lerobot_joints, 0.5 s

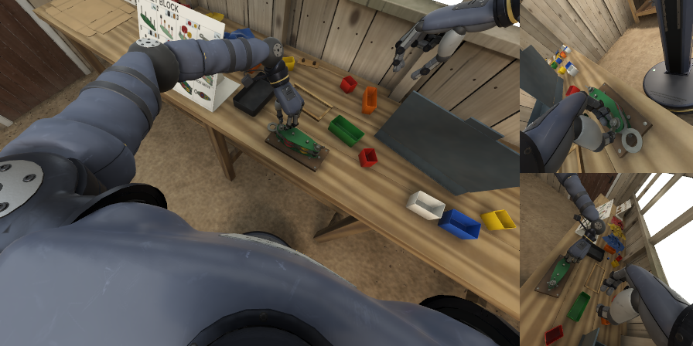R joints 87 46 -71 89 100 -72 -20, 580 -163 1182, 0 0 -100, 46 89 0, 24, tips 15 27 124, 23 66 126, 6 66 125, -10 40 66, -22 39 59. L joints 75 24 -95 61 122 -72 -94, 548 84 927, 0 -1 -100, 51 86 0, 16, tips 13 -29 124, 23 -61 126, 6 -58 125, -9 -40 64, -22 -39 58. Torso joints 790. Base. Head 20 66. Camera 107 18 1478, 38 14 -91, 33 -94 0
{"right_j1.pos": 87.4, "right_j2.pos": 45.8, "right_j3.pos": -70.6, "right_j4.pos": 89.4, "right_j5.pos": 100.2, "right_j6.pos": -72.4, "right_j7.pos": -19.7, "right_grip.pos": 25, "right_thumb_x.pos": 15.1, "right_thumb_y.pos": 27.4, "right_thumb_z.pos": 124.5, "right_index_x.pos": 23.4, "right_index_y.pos": 66.2, "right_index_z.pos": 125.7, "right_middle_x.pos": 6.4, "right_middle_y.pos": 66.2, "right_middle_z.pos": 125.1, "right_ring_x.pos": -9.8, "right_ring_y.pos": 40.2, "right_ring_z.pos": 65.9, "right_little_x.pos": -21.6, "right_little_y.pos": 39.2, "right_little_z.pos": 59.3, "left_j1.pos": 75.1, "left_j2.pos": 23.7, "left_j3.pos": -94.7, "left_j4.pos": 61.0, "left_j5.pos": 121.9, "left_j6.pos": -72.4, "left_j7.pos": -93.7, "left_grip.pos": 17, "left_thumb_x.pos": 13.1, "left_thumb_y.pos": -28.9, "left_thumb_z.pos": 124.1, "left_index_x.pos": 23.4, "left_index_y.pos": -61.5, "left_index_z.pos": 126.0, "left_middle_x.pos": 6.1, "left_middle_y.pos": -58.4, "left_middle_z.pos": 125.1, "left_ring_x.pos": -9.5, "left_ring_y.pos": -40.5, "left_ring_z.pos": 63.9, "left_little_x.pos": -21.6, "left_little_y.pos": -39.3, "left_little_z.pos": 58.1, "t1.pos": 790.0, "forward.pos": 0.0, "left.pos": 0.0, "turn_left.pos": 0.0, "pan.pos": 19.5, "tilt.pos": 65.9}

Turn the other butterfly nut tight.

{"right_j1.pos": 87.3, "right_j2.pos": 45.8, "right_j3.pos": -70.7, "right_j4.pos": 89.3, "right_j5.pos": 100.1, "right_j6.pos": -72.4, "right_j7.pos": -19.7, "right_grip.pos": 25, "right_thumb_x.pos": 15.1, "right_thumb_y.pos": 27.6, "right_thumb_z.pos": 124.2, "right_index_x.pos": 23.4, "right_index_y.pos": 66.4, "right_index_z.pos": 125.7, "right_middle_x.pos": 6.7, "right_middle_y.pos": 66.4, "right_middle_z.pos": 124.9, "right_ring_x.pos": -9.9, "right_ring_y.pos": 40.1, "right_ring_z.pos": 66.1, "right_little_x.pos": -21.4, "right_little_y.pos": 39.2, "right_little_z.pos": 59.4, "left_j1.pos": 76.0, "left_j2.pos": 27.5, "left_j3.pos": -96.7, "left_j4.pos": 66.6, "left_j5.pos": 122.5, "left_j6.pos": -64.7, "left_j7.pos": -84.8, "left_grip.pos": 50, "left_thumb_x.pos": 15.2, "left_thumb_y.pos": -16.4, "left_thumb_z.pos": 124.2, "left_index_x.pos": 23.4, "left_index_y.pos": -81.2, "left_index_z.pos": 125.3, "left_middle_x.pos": 6.1, "left_middle_y.pos": -78.3, "left_middle_z.pos": 125.1, "left_ring_x.pos": -10.1, "left_ring_y.pos": -40.7, "left_ring_z.pos": 65.8, "left_little_x.pos": -21.4, "left_little_y.pos": -39.3, "left_little_z.pos": 59.5, "t1.pos": 790.5, "forward.pos": 0.0, "left.pos": 0.0, "turn_left.pos": 0.0, "pan.pos": 19.5, "tilt.pos": 65.9}
